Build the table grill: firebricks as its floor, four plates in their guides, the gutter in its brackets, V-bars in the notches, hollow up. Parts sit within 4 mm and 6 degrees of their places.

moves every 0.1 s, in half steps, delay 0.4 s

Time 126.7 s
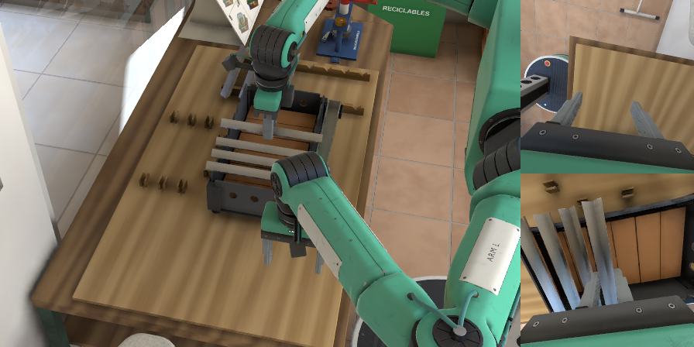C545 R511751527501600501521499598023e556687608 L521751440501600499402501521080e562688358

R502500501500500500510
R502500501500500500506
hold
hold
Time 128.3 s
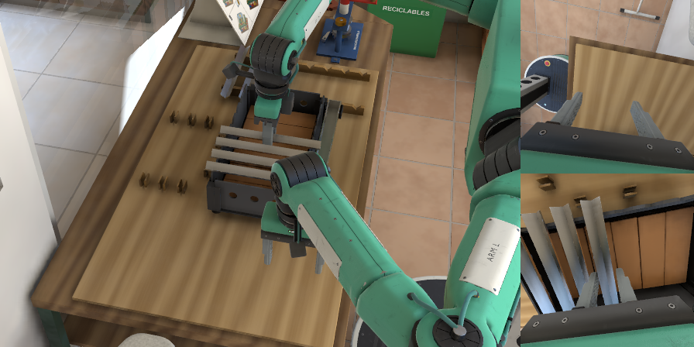C545 R511755528500600500521500598029e556689609 L521751440501600499402501521080e562688358

R511492555500530500500
R513500563500534500500
R514502567500536500500
R514500567500536500500
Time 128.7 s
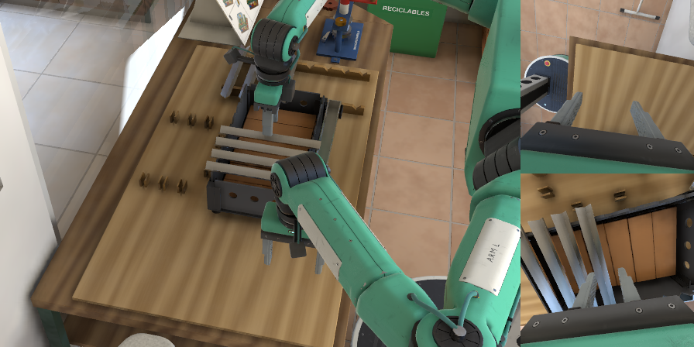C545 R512748534500600500533500594036e558685613 L521751440501600499402501521080e562688358

R511500565500536500500
R513502565500536500500
R513502565500536500500
R514502567500538500500e535496538
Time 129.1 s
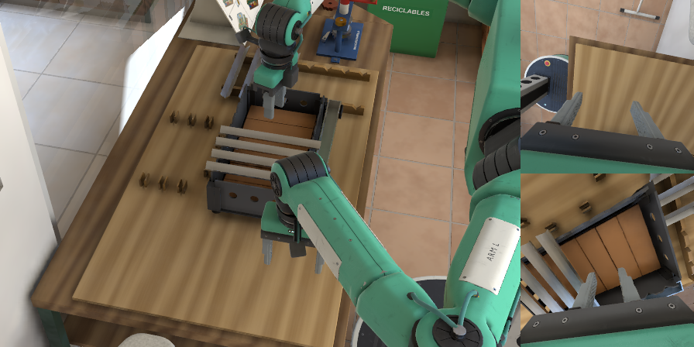C545 R514748547500600500554500584036e565685624 L521751440501600499402501521080e562688358

R512502567500538500500
R513502565500536500500
R513502565500536500500
R514502567500536500500
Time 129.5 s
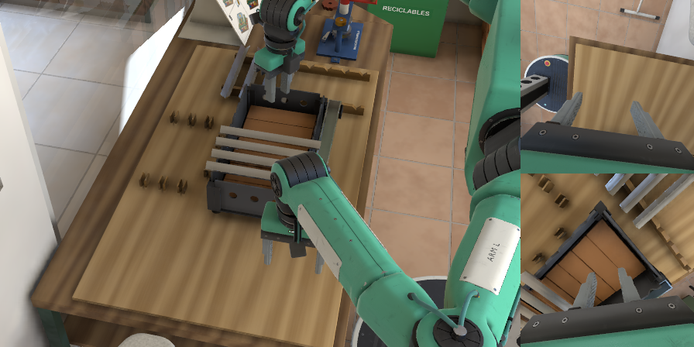C545 R517749561500600500575500566036e574685634 L521751440501600499402501521080e562688357

R514508567500536500500
R514514567500536500500
R513524565499536498500
R513532565500536500500e536512526
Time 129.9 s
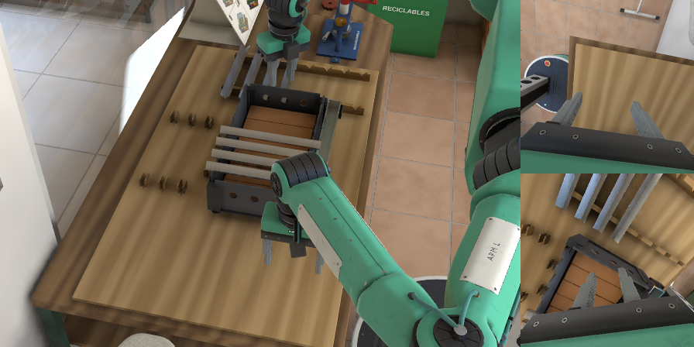C545 R519750577500600500592500539036e583685642 L521751440501600499402501521080e562688357

R514540567502536499500e533512522
R514544567502536499500
R514546567500536500500
R513546565501534502500
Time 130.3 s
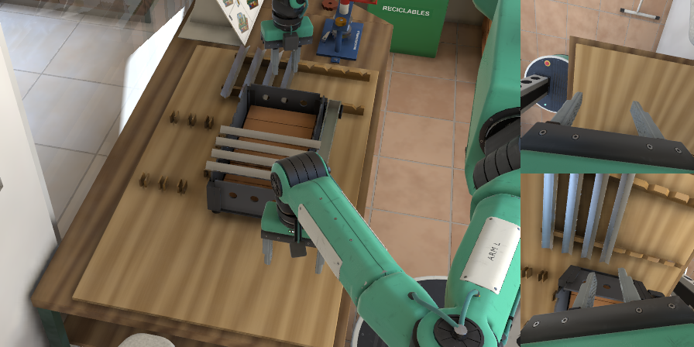C545 R522756591500600500599500513036e591688649 L521751440501600499402501521080e562688357

R511538555501530502500
R508528539500522500500
R506512521500512500500
hold
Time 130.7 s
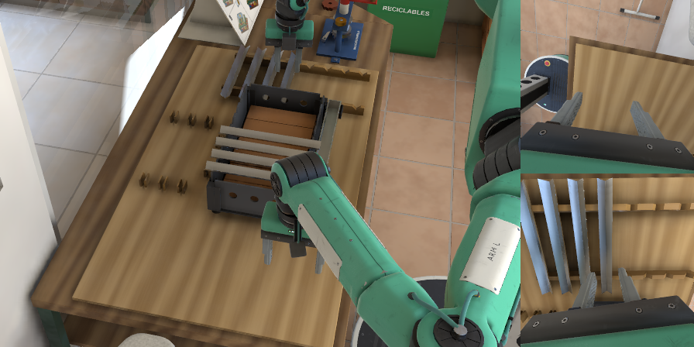C545 R524766605500600500599500486036e600692654 L521751440501600499402501521080e562688357

R502498499
hold
hold
hold
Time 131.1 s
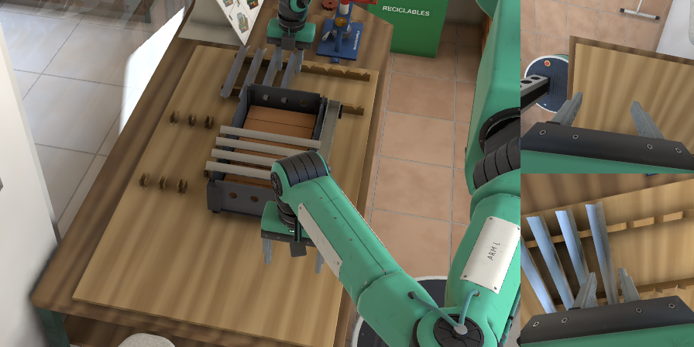C545 R525769609500600500598500478036e603694656 L521751440501600499402501521080e562688357

hold
R501500498
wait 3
R503512503
R502526506
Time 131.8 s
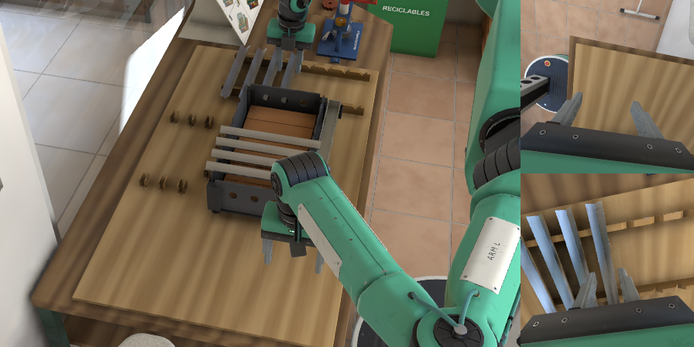C545 R525769608500600500598500479036e602694656 L521751440501600499402501521080e562688357

R501532504
R502528501
hold
R502504499
R502498499
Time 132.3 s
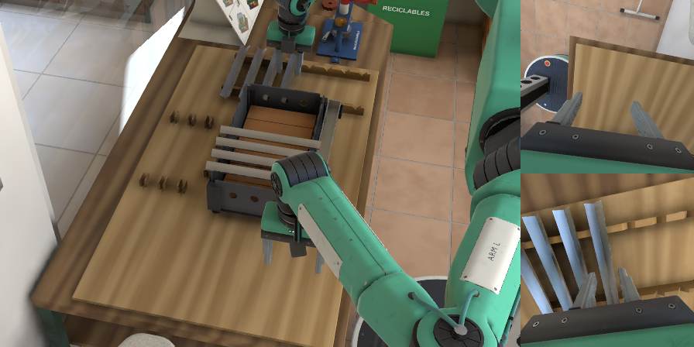C545 R525774609500600500598500479036e602696655 L521751440501600499402501521080e562688357

R502498499500498500464
hold
R502498499500500500500
hold
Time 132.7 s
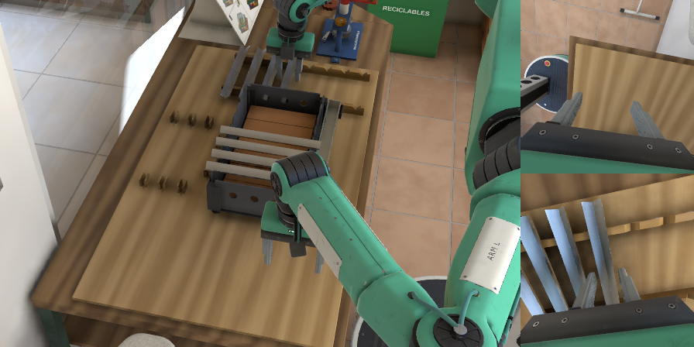C545 R525776609500600500598500479036e602697655 L521751440501600499402501521080e562688357

R502484499
R502462499e500480500 Le497496503
R500436494500496500500e499466498
R501414487500492500500
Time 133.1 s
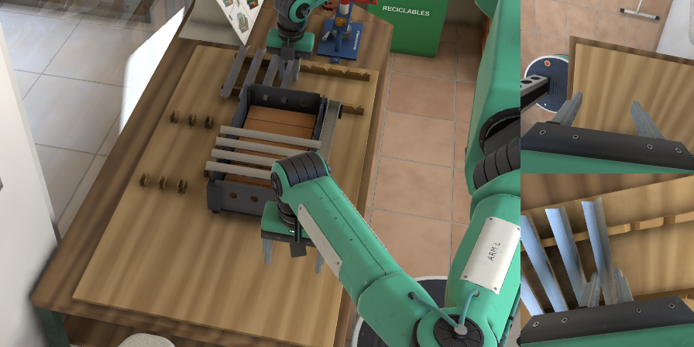C545 R525776609501600500598499479023e602697655 L521751440501600499402501521080e562688357

R500406477500486500500
R499408465500478500500
R496428454500472500500
R494456446500468500500
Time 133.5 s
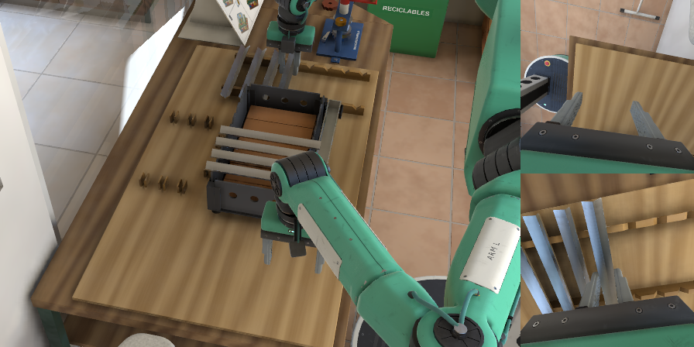C545 R525767608501600500598499481023e602691655 L521751440501600499402501521080e562689358

R493480442500466500500
R493490442500464500500
R493494442500464500500
R493496442500464500500e458496474
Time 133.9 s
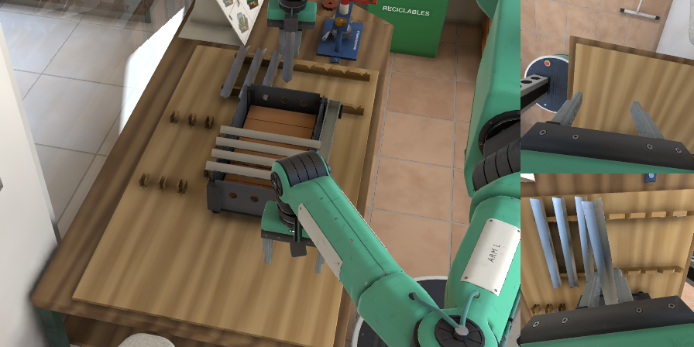C545 R524749598500600500600500502023e598686653 L521751440501600499402501521080e562689358

R493496442498464501500e460492474 Le496498501
R493496442498464501500
R493498442500464500500
R493496442500464500500
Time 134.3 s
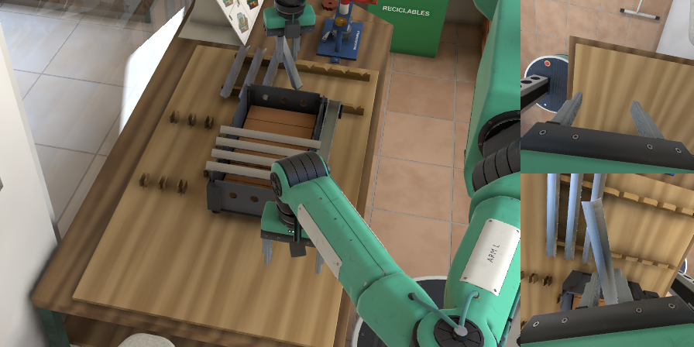C545 R521748585501600501596499529023e590685647 L521751440501600499402501521080e562688358

R495496441500464500500
R495496441499464502500
R493498442499464502500
R493498444500464500500
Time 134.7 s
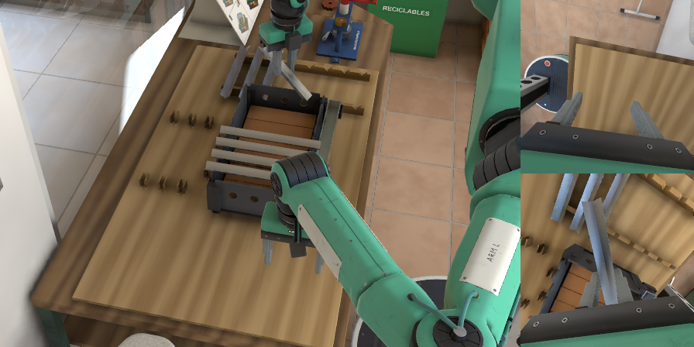C545 R519747573501600501584499554023e581684641 L521751440501600499402501521080e562689357

R493498444500464500500
R493498444500464500500
R493498444500464500500e466498459
R493496444500464500500e465494454
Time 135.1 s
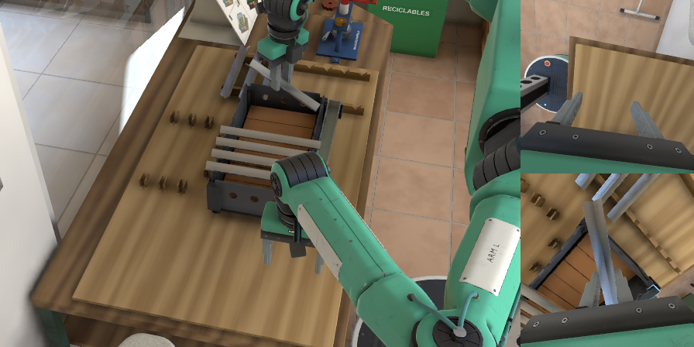C545 R517747561500600500569500573023e573684633 L521751440501600499402501521080e562689357

R493496444500466500500
R494498448498468501500
R497504457498472501500
R498512469500480500500
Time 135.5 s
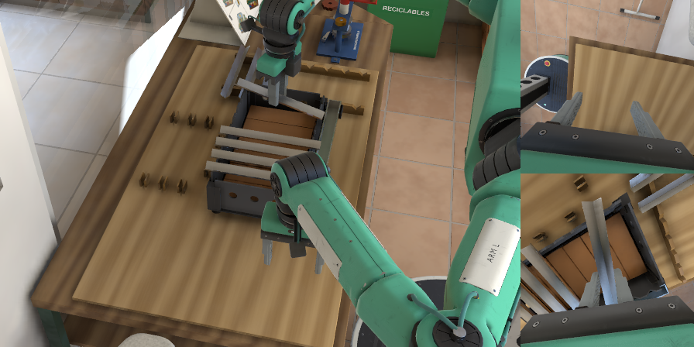C545 R515747547500600501543499590023e566684624 L521751440501600499402501521080e562689357

R499512482500488500500
R502506491
hold
hold
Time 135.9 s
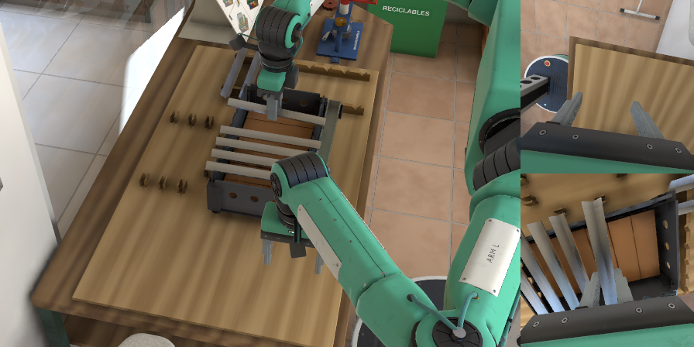C545 R514749538501600500524500597023e561685617 L521751440501600499402501521080e562689357

hold
hold
hold
R503496503
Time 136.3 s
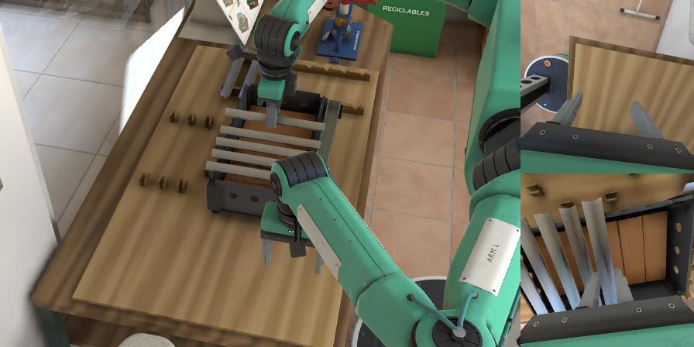C545 R513750536501600500522500598023e560686616 L521751440501600499402501521080e562689357

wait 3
R503508503501498502500
R503520503
R503524503500498500500
R502520501
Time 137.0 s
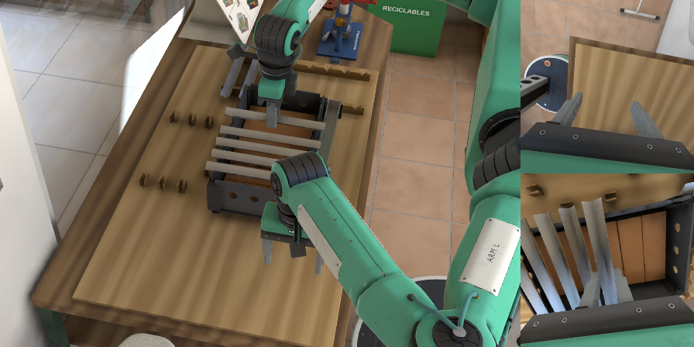C545 R513750537501600500522500598023e560686616 L521751440501600499402501521080e562689357

R502512501
R502504501500500500510
R502500501500500500506
R502500501
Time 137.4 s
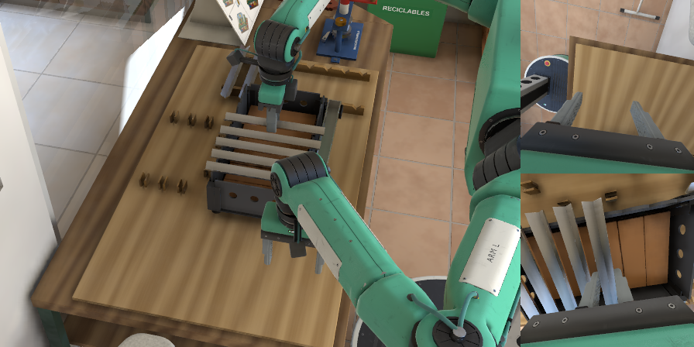C545 R513755537500600500520500598023e560689617 L521751440501600499402501521080e562689357

hold
hold
hold
R503476503500502500500
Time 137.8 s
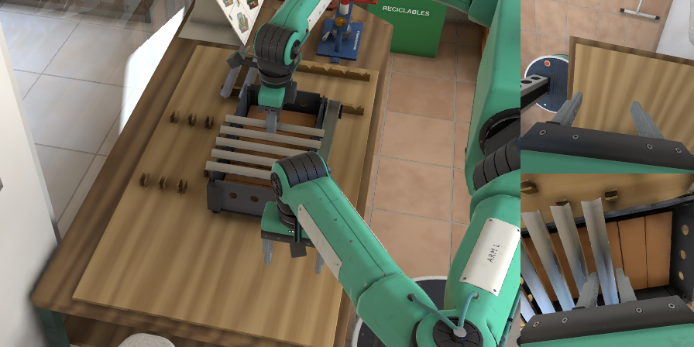C545 R513755537500600500520500598029e560689617 L521751440501600499402501521080e562689357

R503454510500504500507
R502458522500514500500
R502474537500522500500
R501488549500530500500
R501496556500536500500
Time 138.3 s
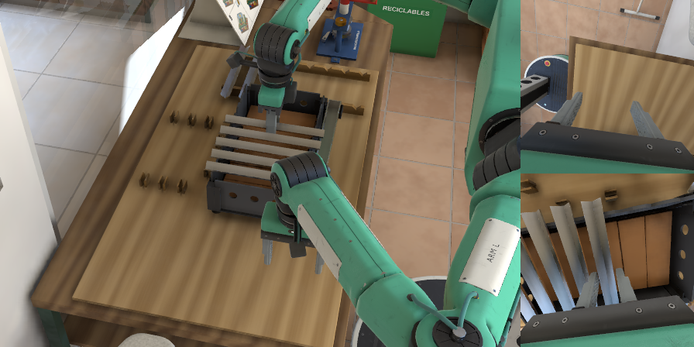C545 R513752537500600500521500598029e560687617 L521751440501600499402501521080e562689357

R501500558500536500500
R502500560500536500500
R502502562500536500500e528498534
R504502561500538500500e530494533
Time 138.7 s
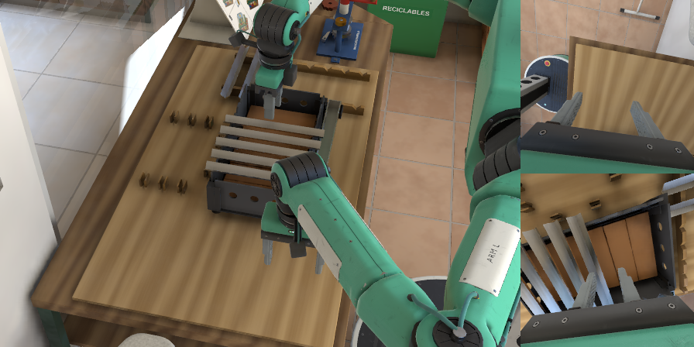C545 R513748546500600500539499592036e565685624 L521751440501600499402501521080e562689357

R504502561500538500500
R504502561500536500500
R502504562500536500500
R502504562500536500500
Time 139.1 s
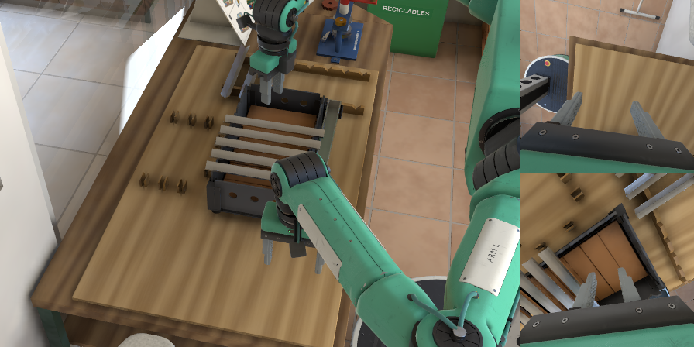C545 R513748558501600500563499578036e571685632 L521751440501600499402501521080e562689357

R502504562501536502500
R504506561501536502500
R505512563500536500500
R503518564500536500500
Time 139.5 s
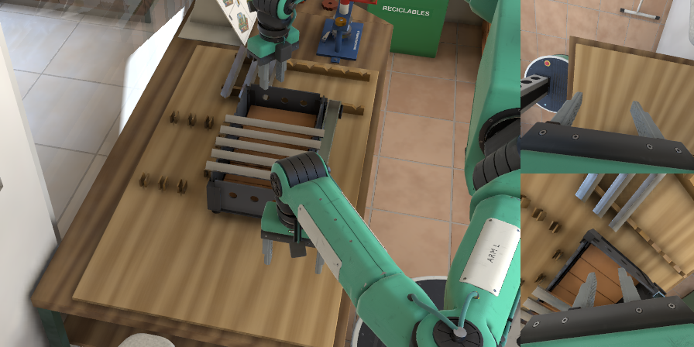C545 R513749571501600500582499557036e578685639 L521751440501600499402501521080e562689357

R502528562500536500500
R504536561500536500500
R504540561500538500500e524516518
R502540562501538502500e521512515
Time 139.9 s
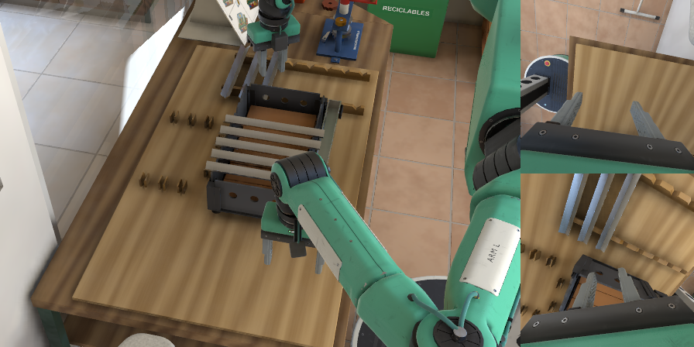C545 R513751585500600500594500533036e585687645 L521751440501600499402501521080e562689357

R502542562502536501500
R503540559502534499500
R503534549500528500500
R502524537500522500500
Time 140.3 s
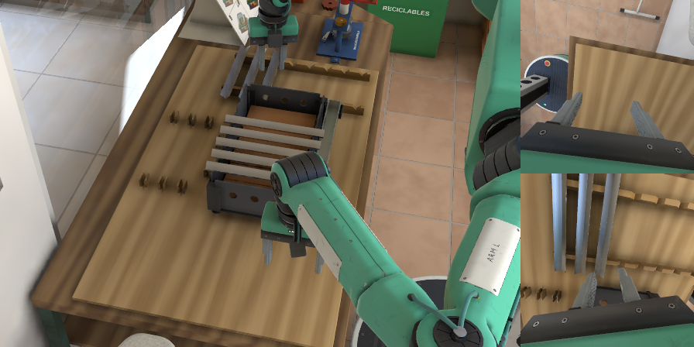C545 R513760598501600500600499505036e591691649 L521751440501600499402501521080e562689357

R503512520500512500500
hold
hold
hold
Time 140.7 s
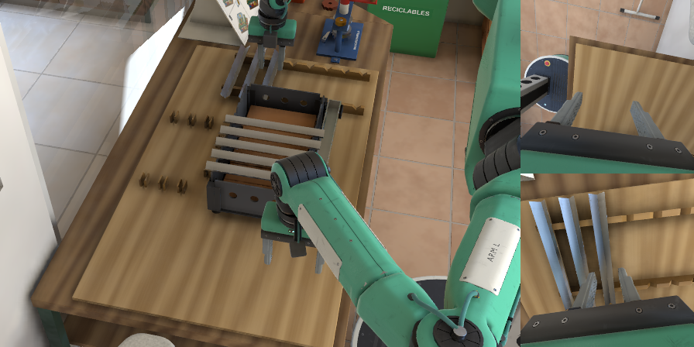C545 R513768609501600500598499482036e594694651 L521751440501600499402501521080e562689357

hold
hold
R502514501
R502528501
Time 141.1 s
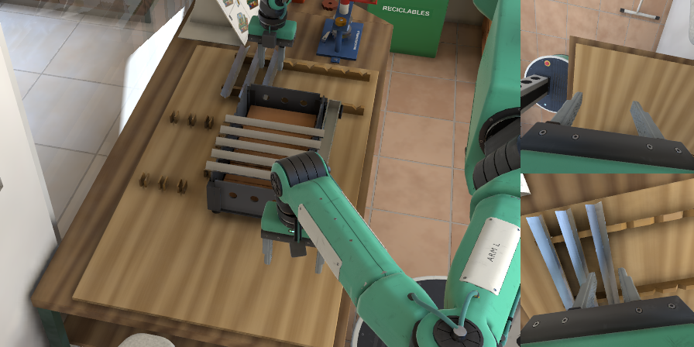C545 R514769611501600500598499479036e595694652 L521751440501600499402501521080e562689357

R502532501
R502526501
R502516501
hold
hold
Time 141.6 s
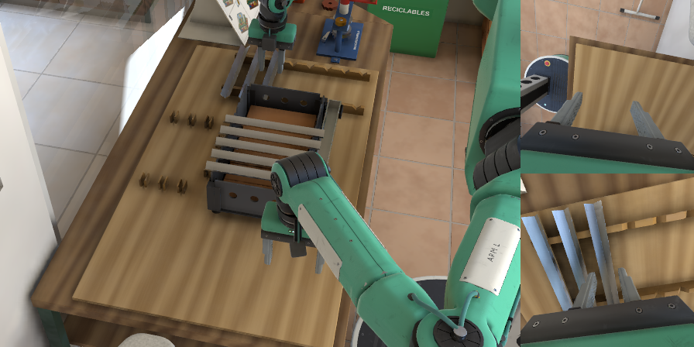C545 R514774611501600500598499479036e594697651 L521751440501600499402501521080e562689357

R502498499501500502464
hold
hold
hold
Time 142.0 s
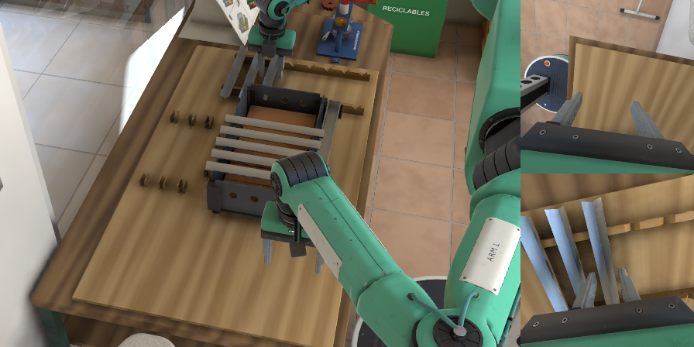C545 R514776611501600500598499479036e594698651 L521751440501600499402501521080e562689357

R502494499
R502474499500498500500
R501448498
R504422493500494500500
R507408486500490500500e499462498
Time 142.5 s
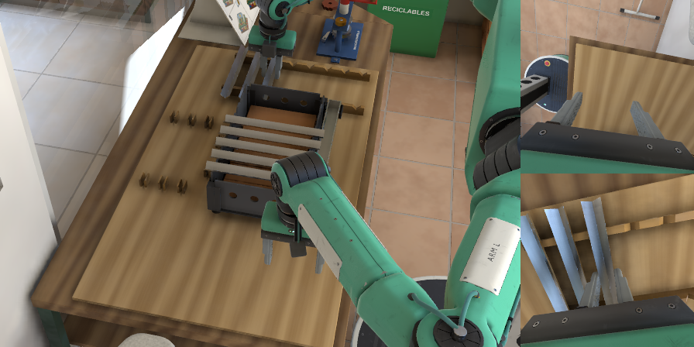C545 R514776611500600501598500479023e594698651 L521751440501600499402501521080e562689357

R505406474500482500500e497456495
R505414464500474500500
R505442455500468500500
R503468449500466500500
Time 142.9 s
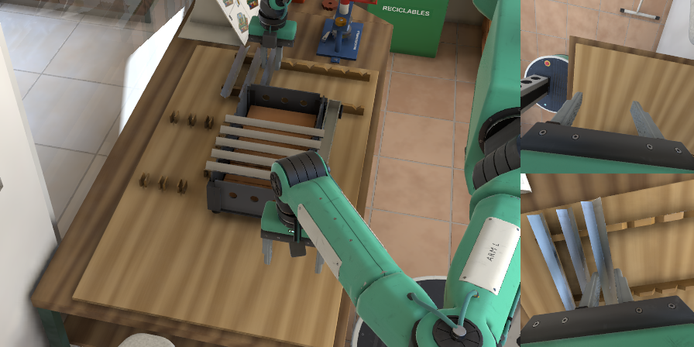C545 R514764610500600501598500482023e596691652 L521751440501600499402501521080e562689357

R502488448499464498500
R502494448500464500500
R504498447500464500500
R504496447498464501500
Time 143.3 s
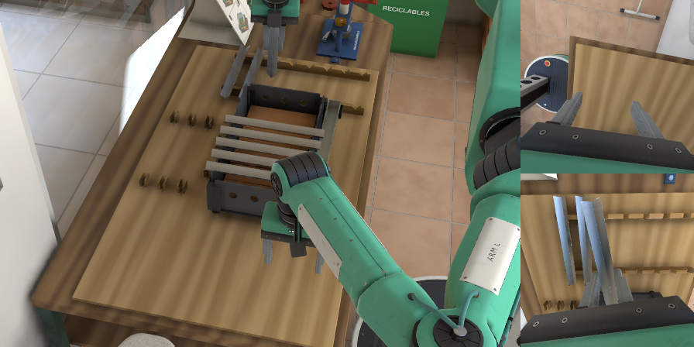C545 R514749602500600501600500502023e593686650 L521751440501600499402501521080e562689357

R504496447498464501500
R504496447500464500500
R504496447500464500500e468494473
R502496448500464500500e470492475
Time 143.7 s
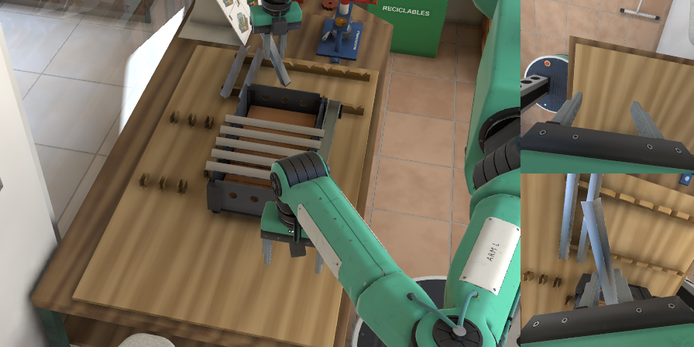C545 R515748589500600500594500533023e587686646 L521751440501600499402501521080e562689357

R502496448500464500500
R504496447500464500500
R505498449500464500500
R504496447498464501500
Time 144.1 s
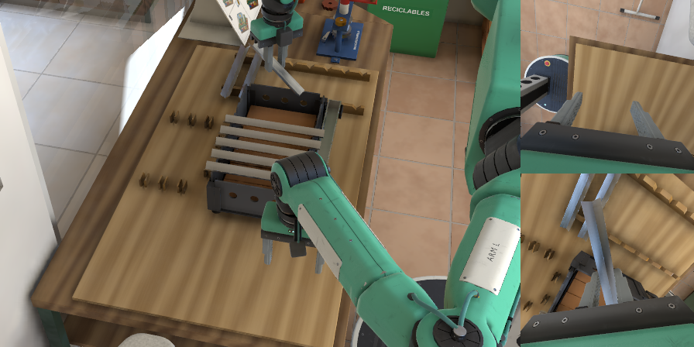C545 R515748579500600500584500554023e582684641 L521751440501600499402501521080e562689357

R504496447498464501500
R503498449500464500500
R503498449500464500500
R505498449500464500500
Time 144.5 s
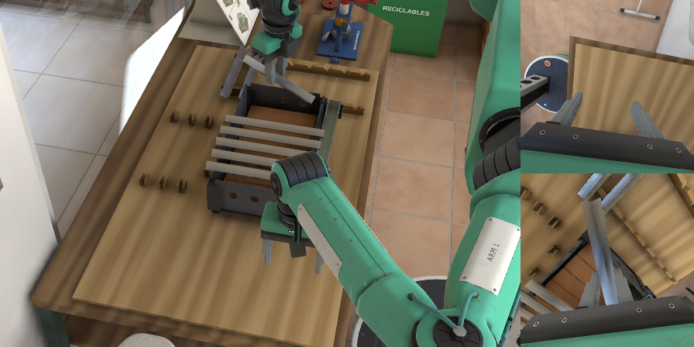C545 R515747567500600501566499575023e575685636 L521751440501600499402501521080e562689357

R503498451500466500500
R503500458500470500500
R504508468500478500500
R505514480500484500500
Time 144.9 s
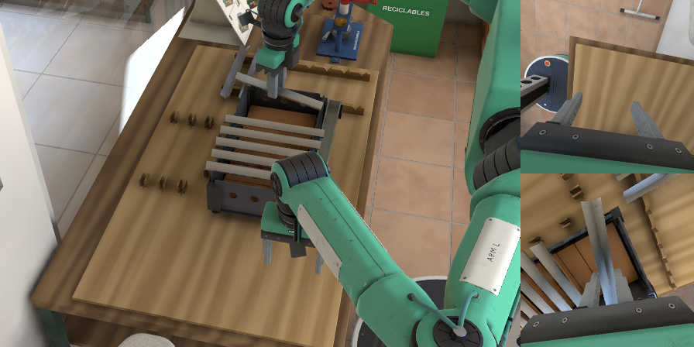C545 R515747555500600500543500590023e569685629 L521751440501600499402501521080e562689357

R504510491
hold
hold
R502506501
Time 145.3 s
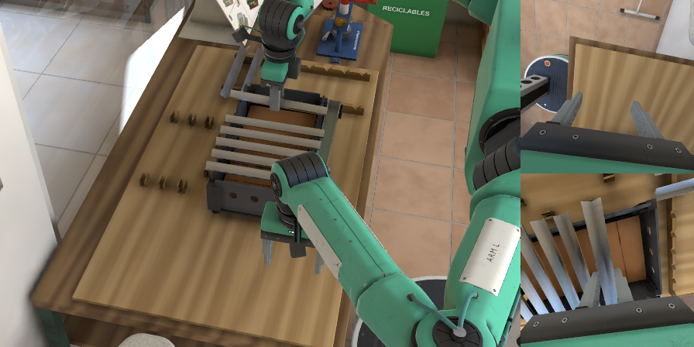C545 R516749546501600501522499597023e565687624 L521751440501600499402501521080e562689357

R500518500499500502500e497506497
R500522500
R502520501
hold
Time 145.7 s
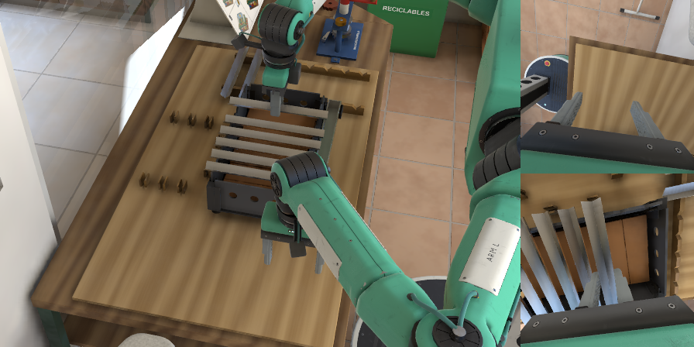C545 R516750546501600501522499598023e565687624 L521751440501600499402501521080e562689357

R504504501500500500510
R502500501500500500506
hold
hold
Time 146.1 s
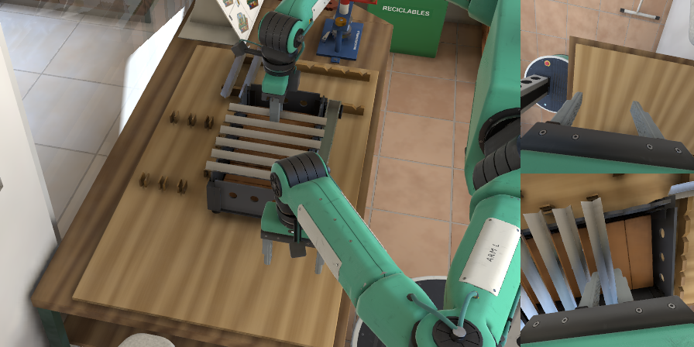C545 R515755546500600500522500598024e565689624 L521751440501600499402501521080e562689357

hold
hold
R503474503500502500500
R502454508500504500505
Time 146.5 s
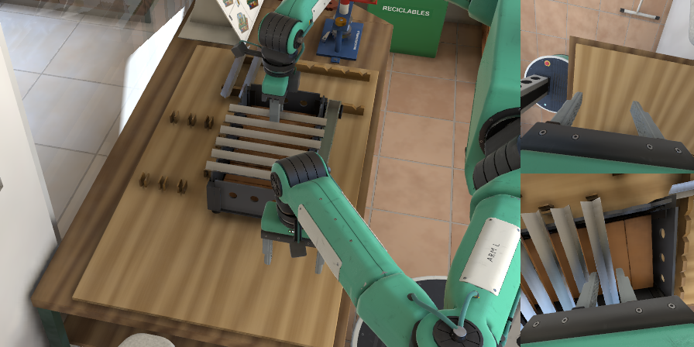C545 R515755546500600500521500598029e565689624 L521751440501600499402501521080e562689357

R499458521500512500500
R495474535500522500500
R492488546500530500500
R491496552500536500500
R492500556500538500500
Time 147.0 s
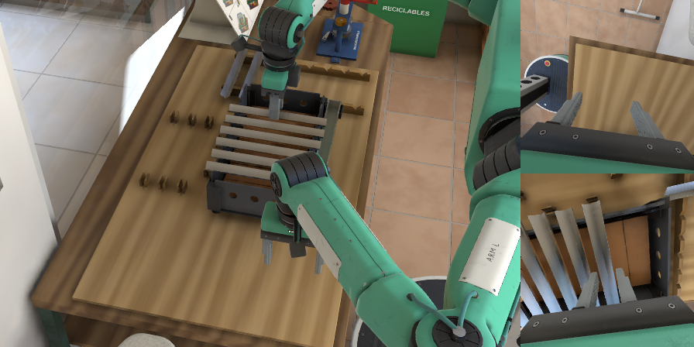C545 R515749548500600500526500597034e566686625 L521751440501600499402501521080e562689357

R492502554500536500500
R492502554500536500500
R492502556500536500500
R490502556500536500500e520496520
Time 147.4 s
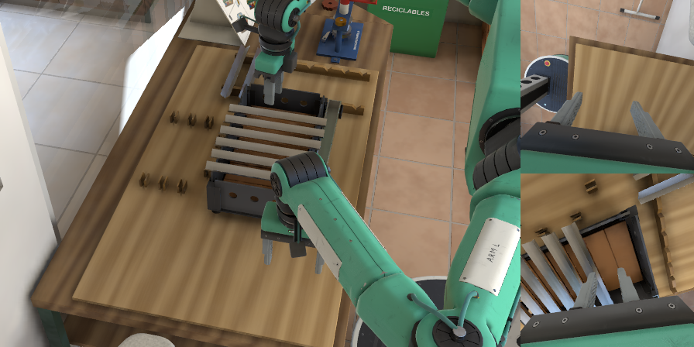C545 R513747557500600500546500589034e571685631 L521751440501600499402501521080e562689357

R492502556500536500500
R492502556501536502500
R492504556501536502500
R492508556500536500500
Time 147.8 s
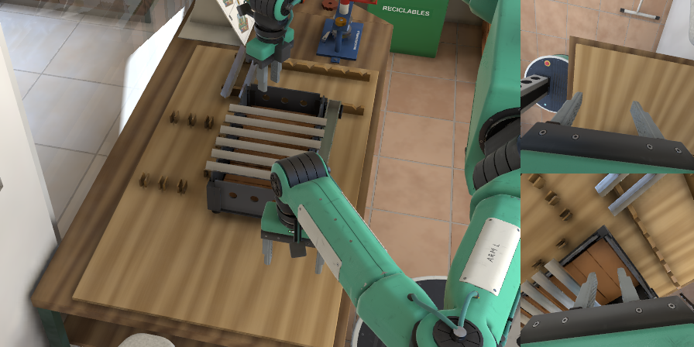C545 R510748570501600500571500570034e575686636 L521751440501600499402501521080e562689357

R492512556500536500500
R492520556500536500500
R492528556500536500500
R492534556500536500500
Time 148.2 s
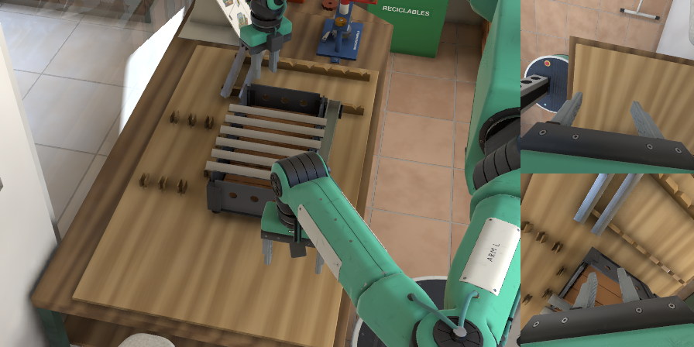C545 R508749580500600500586500551034e580686640 L521751440501600499402501521080e562689357

R492536556500536500500
R492536556502536501500
R492536556502536501500
R492536556500536500500
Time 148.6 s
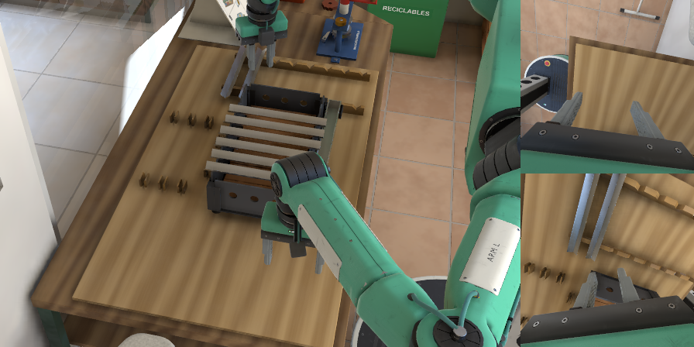C545 R506755592501600500597499526034e584689644 L521751440501600499402501521080e562689357

R492534554500536500500
R494530545501530502500e501512502
R497520534501522502500e500504500 Le495500503
R501510518
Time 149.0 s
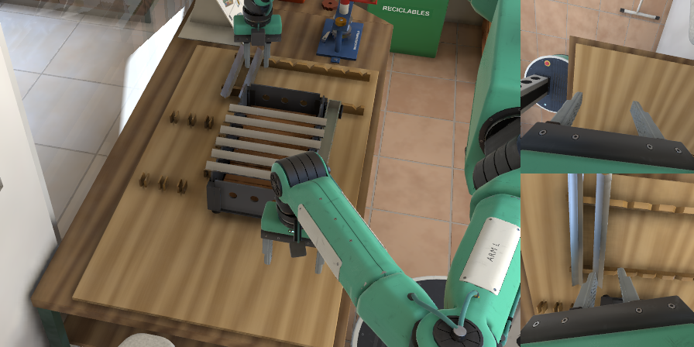C545 R504763605501600501600499499034e586694646 L521751440501600499402501521080e562689357

hold
R500496500500500500500
hold
R502498499
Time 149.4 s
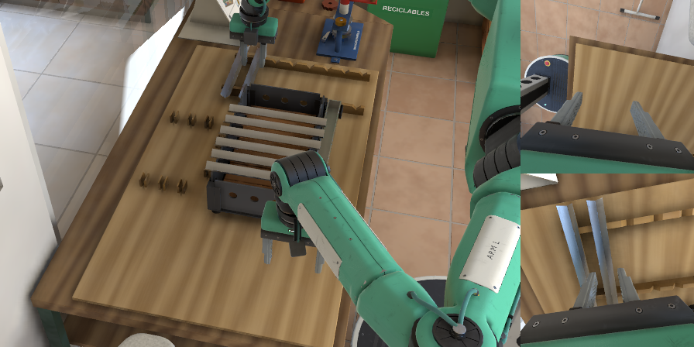C545 R502769613501600500598500479034e587695647 L521751440501600499402501521080e562689357

hold
hold
hold
R502498499
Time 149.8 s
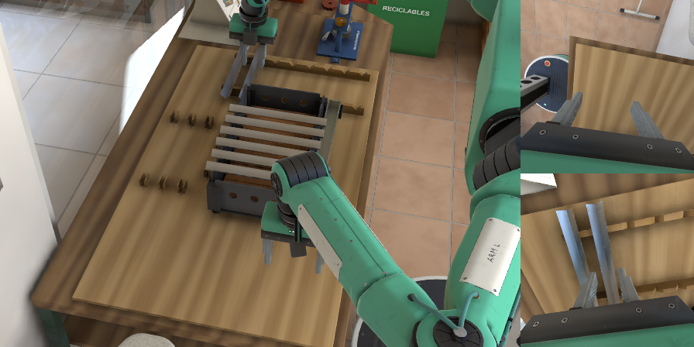C545 R502769613501600500598499479034e587695646 L521751440501600499402501521080e562689357

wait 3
R504514501
R505528503
R503532503
R502526501
R502514501
R502504499
